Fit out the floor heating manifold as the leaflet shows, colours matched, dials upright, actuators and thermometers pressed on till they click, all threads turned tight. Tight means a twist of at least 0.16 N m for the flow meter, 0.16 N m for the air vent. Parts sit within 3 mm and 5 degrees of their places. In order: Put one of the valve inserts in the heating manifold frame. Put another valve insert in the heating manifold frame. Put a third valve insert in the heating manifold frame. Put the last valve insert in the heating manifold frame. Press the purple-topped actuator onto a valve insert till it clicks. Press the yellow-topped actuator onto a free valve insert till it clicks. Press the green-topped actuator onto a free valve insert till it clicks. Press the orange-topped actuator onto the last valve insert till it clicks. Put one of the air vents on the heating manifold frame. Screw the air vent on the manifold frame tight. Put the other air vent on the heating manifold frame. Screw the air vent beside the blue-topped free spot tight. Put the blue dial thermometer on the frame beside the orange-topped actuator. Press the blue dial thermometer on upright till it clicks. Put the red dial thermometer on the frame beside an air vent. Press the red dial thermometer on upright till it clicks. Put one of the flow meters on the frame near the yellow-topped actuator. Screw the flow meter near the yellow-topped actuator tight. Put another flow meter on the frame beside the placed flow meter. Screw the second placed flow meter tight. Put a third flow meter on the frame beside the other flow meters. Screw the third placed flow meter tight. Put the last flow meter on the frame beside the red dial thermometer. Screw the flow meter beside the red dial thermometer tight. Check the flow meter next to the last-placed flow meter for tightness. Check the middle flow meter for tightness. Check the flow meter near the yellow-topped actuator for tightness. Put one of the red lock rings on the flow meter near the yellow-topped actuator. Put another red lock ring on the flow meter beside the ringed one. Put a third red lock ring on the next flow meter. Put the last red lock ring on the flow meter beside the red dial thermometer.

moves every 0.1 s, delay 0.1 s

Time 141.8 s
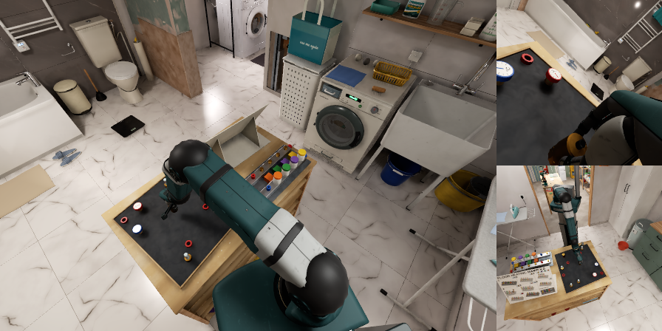C552 R418724372499600500425499567014t515526624i516568626m506543568e472591331 E482552

R556494510499509499500
R557496510500510499500m500500497
R557496511500510500500
R558497511500511500500
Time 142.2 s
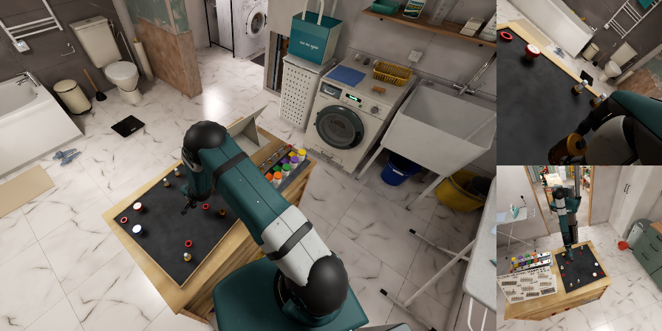C552 R440721375500600500435500576014t515526624i516568626m506544564e481584337 E482552

R558497511500511500500m500501499
R558497510500511499500
R558497511500512499500
R558497511500513499500
